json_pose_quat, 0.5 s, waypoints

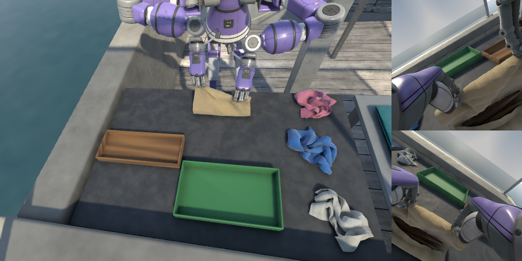R 489 -118 993, 1 5 -100, 100 -9 1, 0, tips 16 49 120, 21 55 125, 4 54 124, -12 52 122. L 524 30 935, 9 -13 -99, -99 8 -10, 0, tips 16 -45 121, 22 -58 125, 4 -55 123, -13 -53 122. Base. Camera 1129 -38 1647, -52 -12 -85, -7 99 -11
{"right": {"position": [0.489, -0.118, 0.993], "rotation": [0.013, -0.737, -0.675, -0.022], "gripper": 0.000, "thumb": [0.016, 0.049, 0.120], "index": [0.021, 0.055, 0.125], "middle": [0.004, 0.054, 0.124], "ring": [-0.012, 0.052, 0.122]}, "left": {"position": [0.524, 0.030, 0.935], "rotation": [0.010, 0.673, -0.736, 0.079], "gripper": 0.000, "thumb": [0.016, -0.045, 0.121], "index": [0.022, -0.058, 0.125], "middle": [0.004, -0.055, 0.123], "ring": [-0.013, -0.053, 0.122]}, "base": [0.000, 0.000, 0.000]}

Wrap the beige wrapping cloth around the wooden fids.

{"right": {"position": [0.485, -0.117, 0.995], "rotation": [0.019, -0.737, -0.675, -0.020], "thumb": [0.017, 0.058, 0.116], "index": [0.020, 0.045, 0.121], "middle": [0.005, 0.050, 0.122]}, "left": {"position": [0.522, 0.030, 0.936], "thumb": [0.018, -0.057, 0.116], "index": [0.020, -0.045, 0.120], "middle": [0.004, -0.053, 0.122]}}
